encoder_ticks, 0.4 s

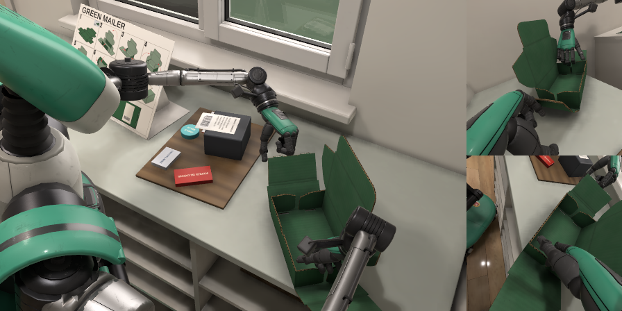R joints 86 55 -79 92 94 -75 -44, 524 -237 844, -6 -32 -95, 20 93 -32, 0, tips 65 96 80, 23 80 104, 4 84 111, -13 78 106, -32 69 91. L joints 77 39 -69 63 123 -68 -48, 589 127 856, -27 -35 -90, -45 87 -21, 34, tips 14 -13 124, 15 -80 125, 6 -43 74, -10 -40 66, -22 -40 59. Torso joints 199. Base. Camera 136 -596 1618, 31 68 -66, 91 -41 1
3026,2677,1147,3094,3117,1192,1550,0,65,96,80,23,80,104,4,84,111,-13,78,106,-32,69,91,2929,2488,1265,2759,3448,1271,1507,34,14,-13,124,15,-80,125,6,-43,74,-10,-40,66,-22,-40,59,199,0,0,2048

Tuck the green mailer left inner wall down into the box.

3025,2667,1138,3080,3110,1183,1552,0,65,96,80,24,82,105,4,85,112,-15,82,107,-32,69,91,2918,2455,1295,2793,3485,1291,1388,34,15,-13,124,16,-81,125,6,-43,74,-10,-40,66,-21,-40,59,198,0,0,2048
